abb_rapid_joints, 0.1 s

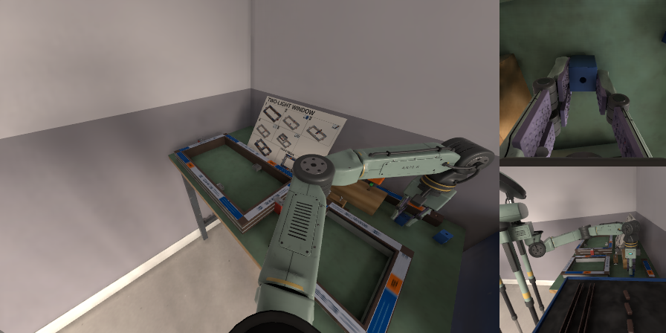R joints -4 97 83 75 -95 -98 -33, 725 -342 35, 0 0 -100, -64 -77 0, 24. Torso joints 612. Base. Camera 238 29 505, 75 27 -61, 33 -94 0
MoveAbsJ [-3.6,96.9,83.4,75.4,-95.0,-98.0,-33.1], vmax, fine, tool0;
g_MoveTo 24.0;
Set_torso [612.2];
Set_base [0.0,0.0,0.0];

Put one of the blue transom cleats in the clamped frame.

MoveAbsJ [-5.2,99.6,81.8,76.9,-97.5,-100.0,-33.6], vmax, fine, tool0;
g_MoveTo 0.0;
